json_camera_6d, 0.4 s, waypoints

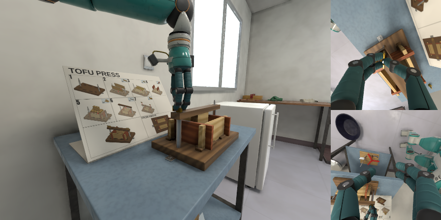R 304 -3 95, -24 94 23, -46 10 -88, 44, tips 0 -31 145, 12 30 146, -12 30 146. L 37 -17 363, 1 99 16, -23 -16 96, 0, tips 0 4 142, 12 -12 146, -12 -13 146. Base. Head 27 9. Camera 189, 0 -99 -15
{"right": {"position": [0.304, -0.003, 0.095], "rotation": [0.857, 0.317, -0.406, -0.456, 0.102, -0.884], "gripper": 0.044, "thumb": [0.000, -0.031, 0.145], "index": [0.012, 0.030, 0.146], "middle": [-0.012, 0.030, 0.146]}, "left": {"position": [0.037, -0.017, 0.363], "rotation": [-0.972, 0.047, -0.228, -0.233, -0.155, 0.960], "gripper": 0.000, "thumb": [0.000, 0.004, 0.142], "index": [0.012, -0.012, 0.146], "middle": [-0.012, -0.013, 0.146]}, "base": [0.000, 0.000, 0.000], "head": [0.467, 0.150]}

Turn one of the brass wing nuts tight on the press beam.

{"right": {"position": [0.304, -0.004, 0.094], "rotation": [0.857, 0.317, -0.405, -0.456, 0.103, -0.884], "gripper": 0.044, "thumb": [0.000, -0.031, 0.145], "index": [0.012, 0.029, 0.146], "middle": [-0.012, 0.030, 0.146]}, "left": {"position": [0.035, -0.013, 0.359], "rotation": [-0.877, -0.072, 0.474, 0.480, -0.137, 0.867], "gripper": 0.000, "thumb": [0.000, -0.028, 0.117], "index": [0.012, 0.019, 0.127], "middle": [-0.012, 0.017, 0.129]}, "base": [0.000, 0.000, 0.000], "head": [0.466, 0.150]}
